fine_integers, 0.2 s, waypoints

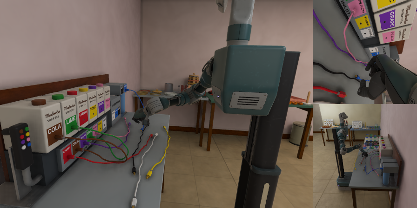R 452 -325 919, -6 -58 -81, 96 -25 11, 16, tips 17 25 107, 17 69 108, 6 43 74, -10 40 66, -21 39 60. Base. Camera 261 660 1290, 10 -97 -23, -99 -11 3
45244,-32514,91903,21061,15686,-5684,1621,1713,2494,10674,1724,6903,10802,604,4326,7413,-1017,4012,6630,-2115,3901,5957,0,0,0

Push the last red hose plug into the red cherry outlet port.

42324,-34091,90228,19499,16552,-6660,1606,1710,2514,10673,1687,6902,10815,605,4328,7425,-1022,4015,6585,-2154,3926,5892,7,2,0
